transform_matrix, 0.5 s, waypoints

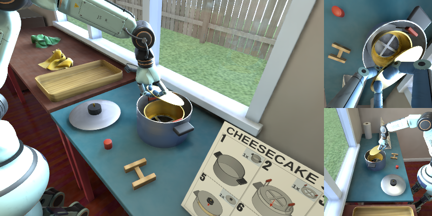R 369 -385 225, 14 -8 -99, 86 -49 16, 20, tips 0 15 133, 17 10 108, -16 10 108. Base. Camera -197 -688 646, 74 33 -59, 45 -89 6
matrix: 0.497 0.857 0.136 0.369 0.868 -0.491 -0.080 -0.385 -0.002 0.158 -0.987 0.225; gripper: 0.020; thumb: 0.000 0.015 0.133; index: 0.017 0.010 0.108; middle: -0.016 0.010 0.108
base: 0.000 0.000 0.000

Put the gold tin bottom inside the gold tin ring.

matrix: 0.520 0.848 0.098 0.397 0.854 -0.516 -0.066 -0.379 -0.005 0.118 -0.993 0.239; gripper: 0.023; thumb: 0.000 0.020 0.128; index: 0.016 0.009 0.109
